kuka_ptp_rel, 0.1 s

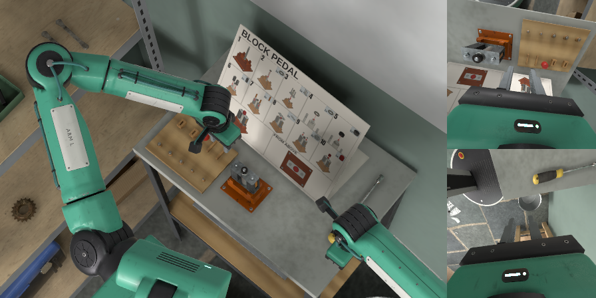R joints 122 41 -110 127 -69 78 -11, 425 -145 203, -1 1 -100, 100 0 -1, 29. L joints -49 127 45 124 105 -69 -124, 472 276 143, 0 -1 -100, 4 100 -1, 35. Torso joints 604. Base. Camera -24 -319 1857, 26 31 -91, 65 -75 -7

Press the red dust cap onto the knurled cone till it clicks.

L: PTP_REL {A1 0.50, A2 -0.84, A3 -2.01, A4 -0.61, A5 -0.65, A6 0.71, A7 8.87}
